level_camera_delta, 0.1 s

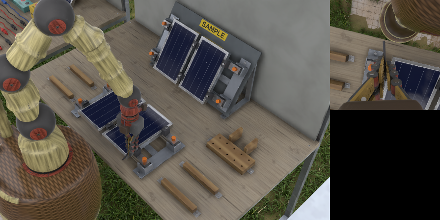R -133 1344 1059, -3 100 -5, -85 0 52, 3. Base. Camera 1475, 0 73 69, 100 0 0

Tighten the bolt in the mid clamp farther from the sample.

R500497500500499500497
